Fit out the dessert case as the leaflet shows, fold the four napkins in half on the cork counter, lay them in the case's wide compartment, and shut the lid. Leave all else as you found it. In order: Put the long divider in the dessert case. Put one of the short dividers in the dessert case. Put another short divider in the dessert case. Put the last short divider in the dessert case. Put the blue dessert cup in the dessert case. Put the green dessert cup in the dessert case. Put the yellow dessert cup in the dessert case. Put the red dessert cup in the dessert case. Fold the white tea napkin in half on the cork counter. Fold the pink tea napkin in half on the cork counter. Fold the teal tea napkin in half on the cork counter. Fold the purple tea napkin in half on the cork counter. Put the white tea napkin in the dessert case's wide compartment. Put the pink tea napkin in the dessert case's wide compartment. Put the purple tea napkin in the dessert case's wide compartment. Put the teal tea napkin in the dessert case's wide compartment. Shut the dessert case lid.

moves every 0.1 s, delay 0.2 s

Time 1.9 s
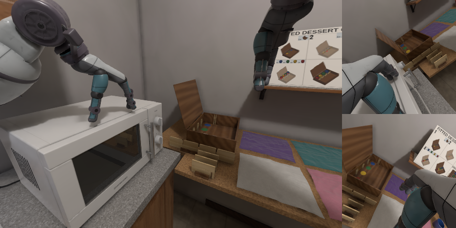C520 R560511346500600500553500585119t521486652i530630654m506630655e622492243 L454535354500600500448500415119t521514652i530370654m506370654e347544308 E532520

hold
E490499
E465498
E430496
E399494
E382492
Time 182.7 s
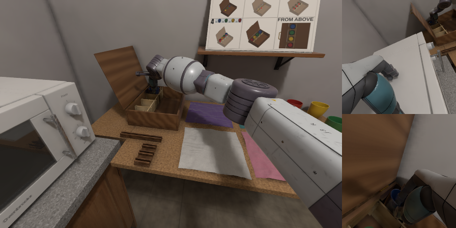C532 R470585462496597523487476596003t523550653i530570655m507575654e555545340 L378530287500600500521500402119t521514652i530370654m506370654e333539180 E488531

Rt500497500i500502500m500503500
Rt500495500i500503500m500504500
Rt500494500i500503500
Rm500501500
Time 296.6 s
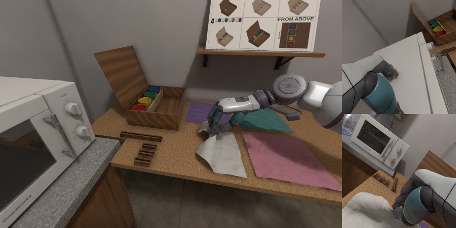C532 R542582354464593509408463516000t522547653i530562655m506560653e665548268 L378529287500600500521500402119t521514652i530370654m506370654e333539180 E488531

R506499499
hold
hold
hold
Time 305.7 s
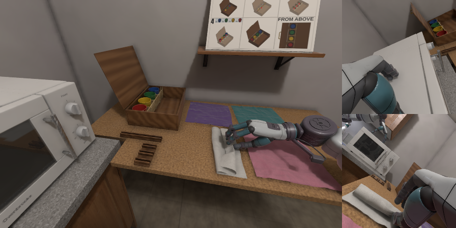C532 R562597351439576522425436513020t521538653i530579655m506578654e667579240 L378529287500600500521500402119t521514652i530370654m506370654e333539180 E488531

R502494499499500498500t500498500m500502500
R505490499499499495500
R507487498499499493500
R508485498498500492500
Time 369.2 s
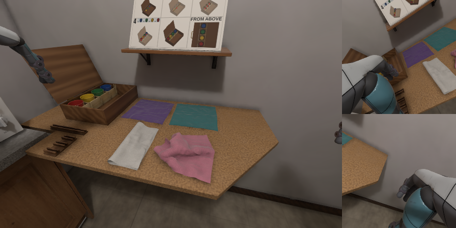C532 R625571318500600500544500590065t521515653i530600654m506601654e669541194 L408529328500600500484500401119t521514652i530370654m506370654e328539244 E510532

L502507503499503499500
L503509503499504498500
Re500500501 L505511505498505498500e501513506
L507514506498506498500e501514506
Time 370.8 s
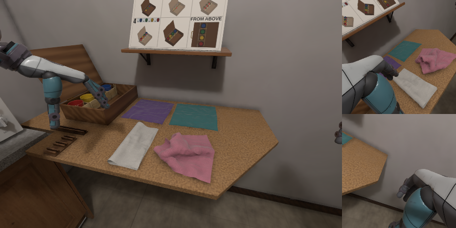C532 R624571318500600500544500590065t521515653i530600654m506601654e669541194 L434555338512599490436500423119t521514652i530370654m506370654e335562263 E510532

L551518503502519496500e521511532
L554518501502520496500e522508533
L555516499503520497500e524505534
L555515497504520497500e524502533
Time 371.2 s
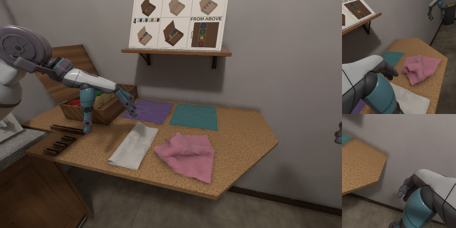C532 R624571318500600500544500590065t521515653i530600654m506601654e669541194 L452562340514598488420504440119t521514652i530370654m506370654e344569277 E510532

L555514494504520498500e525499533
L554514492504519498500e527496533
L553513490504519499500e526492532
L550514488504518499500e526490530
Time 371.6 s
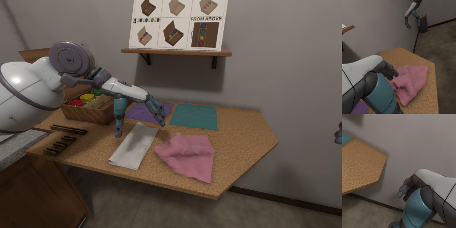C532 R624571318500600500544500590065t521515653i530600654m506601654e669541195 L477569339513599489405509470119t521514652i530370654m506370654e354570292 E510532

L547513487504518499500e526488528
L543513486504517500500e526487526
L539513486504516501500e524485524
L536513486504514501500e524484522
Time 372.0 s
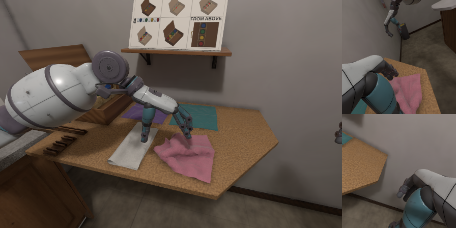C532 R624571318500600500544500590065t521515653i530600654m506601654e669541194 L495574334511599491401510493119t521514652i530370654m506370654e366565305 E510532

L532513486504513501500e521484519
L528512487504512501500e521484517
L523512488504511501500e518484514
L520512490503510502500e517485513
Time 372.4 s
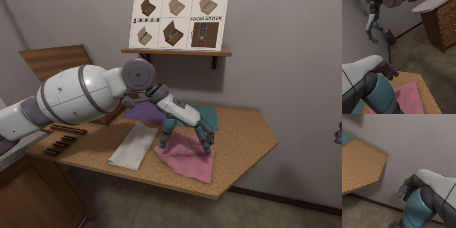C532 R624571318500600500544500590065t521515653i530600654m506601654e669541194 L512580328507600496402507517119t521514652i530370654m506370654e376559315 E510532

L517511491503508502500e515486511
L514509493502507501500e514488509
L510507494502506501500e511489507
L508506495502505501500e510492506
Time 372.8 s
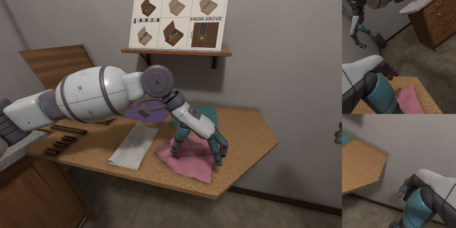C532 R624571318500600500544500590065t521515653i530600654m506601654e669541194 L519584325504600499404504529119t521514652i530370654m506370654e384553320 E510532

L506505496501503501500e507494504
L503503498e504496502
L501501499500501500500e502498501
hold
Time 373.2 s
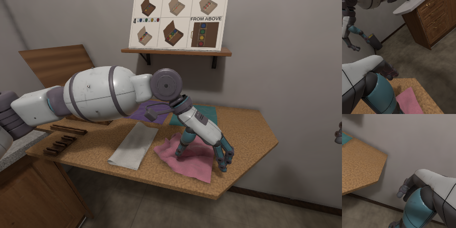C532 R624571318500600500544500590065t521515653i530600654m506601654e669541194 L522587323502600501407501536119t521514652i530370654m506370654e388549323 E510532

hold
hold
R495501504500497500500t500503500i500498500m500498500 Lt500498501i500502501m500502500
R490502508500493500500t500506500i500495500m500494500 L500501501t500495501i500506501m500506500
R483504513500488500500m500491500 L501502501t500492501i500509501m500509500
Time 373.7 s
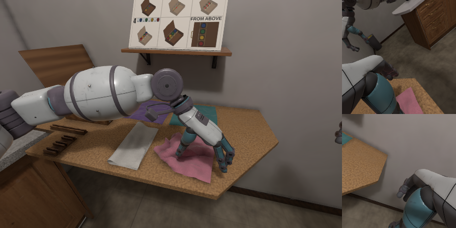C532 R624570318500600500544500590065t521515653i530600654m506601654e669541194 L523587322502600501407501536119t521514652i530370654m506370654e388548323 E510532

R478504516500485500500t500505500i500495500m500495500 Lt500490501i500510500m500511500
R475505519500484500500t500504500i500495500m500495500 L501501500t500489500i500509500m500511500
R475505519500484500500 L501501500t500489500i500509500m500511500
R475505518500484500500t500504500i500497500e500499521 L501502500t500489500i500510500m500511500
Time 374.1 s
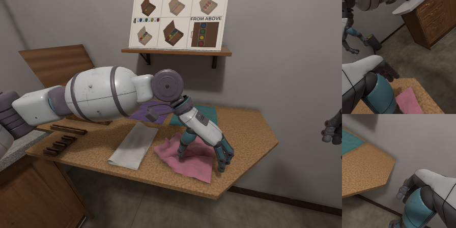C532 R618572322500600500530500595053t521521653i530595654m506593654e669541199 L523588323502600501407501536105t522505653i530380655m506379654e388548323 E510532

R476504518500483501500e499499520 Lt500489500i500511500m500511500
R476504518500483501500t499500500 L500502500t500489500i500511500m500511500
R475505518500484501500t500501500 L501502500t500490500i500511500m500511500
R475505519501484500500 L501502501t500490500i500511500m500511500
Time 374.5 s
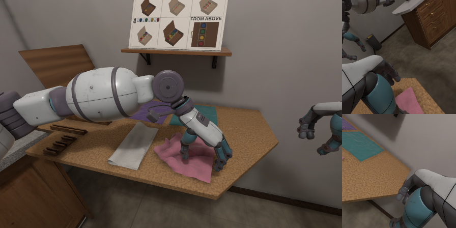C532 R609573329501600500511500599046t522524653i530591654m506591654e668542208 L523588323502600501407501536082t522493653i530391655m506391654e389549323 E510532

R475505519501484500500t500501500 Lt500491500i500505500m500505500
R476505518500484500500 L500502500t500493500i500505500m500505500
R476504518500484501500 L501502500t500498500i500504500m500504500
R475505518500483501500 Lt500502500i500501500m499500500
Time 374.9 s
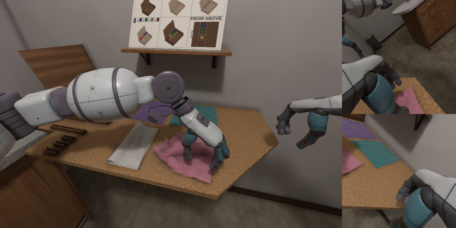C532 R599575336500600500487500599045t521525653i530591654m506591654e667543219 L523589323502600501407501536055t522481653i530405655m506405654e389549323 E510532

R475505518500483500500 L501501501t500497500i500503500m500501500
R475505517500484500500 L500502500t500499500i500501500m500501500
R475505516500484500500 L500502500t500498500i500502500m500501500
R475506514500484501500 L500502500i500499500m500501500
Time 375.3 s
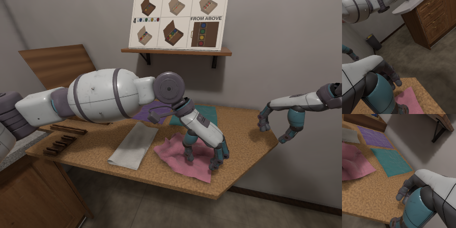C532 R587577344500600500461501592045t521525653i530591654m506591654e665546231 L524589323502600501407501536049t522477653i530408655m505407655e389549324 E510532

R475506513501484501500e490503526
R475505512501483500500e491502524 L500502500
R475505512500483500500
R474506512500484500500 L500502500i500501500
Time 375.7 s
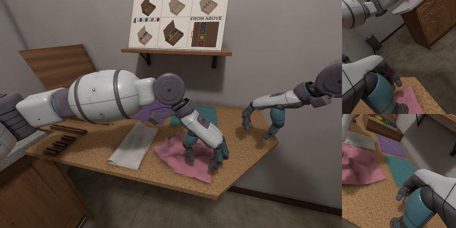C532 R578579350500600499444500583045t521525653i530591654m506591654e661548242 L524590323502600501407501536046t522475653i530409655m506409654e389550324 E510532

R474506513500484500500 L500501500
R474506512500484500500 L500502500
R474506512500484500500 L500502500
R474506512500484501500
